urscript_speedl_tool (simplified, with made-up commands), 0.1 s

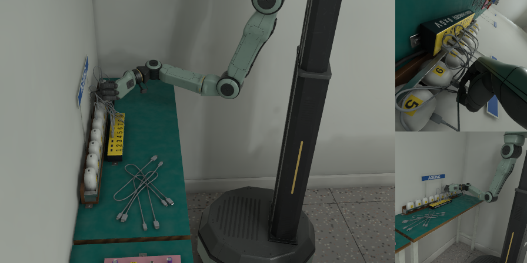R -384 979 1725, -99 12 1, -1 2 -100, 0, tips 20 48 129, 25 64 132, 8 54 76, -13 52 68. Base. Camera 1114, 2 56 83, 100 -4 0

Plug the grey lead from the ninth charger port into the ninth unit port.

speedl(in_tool([0.004, -0.005, -0.001, 0.00, 0.00, 0.00]), a=5)
rq_move(255)
set_thumb([0.000, 0.000, 0.000])
set_index([0.000, 0.000, 0.000])
set_middle([0.000, 0.000, 0.000])
set_ring([0.000, 0.000, 0.000])
set_base([0.000, 0.000, 0.00])
